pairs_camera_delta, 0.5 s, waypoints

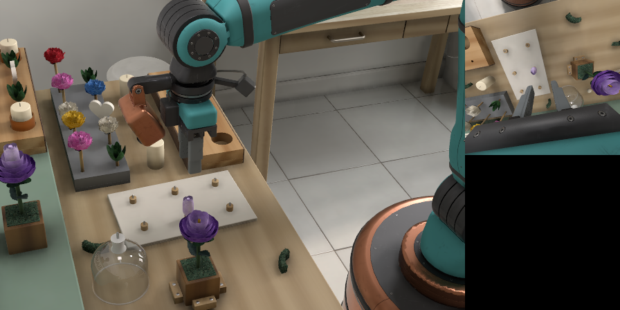R -69 5 1126, -5 81 58, 36 56 -75, 35. Camera 835, 5 -81 -59

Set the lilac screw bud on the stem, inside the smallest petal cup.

position x=-7 y=+40 z=+62 rotation rx=+0.6 ry=+0.0 rz=+0.1 grip=-7
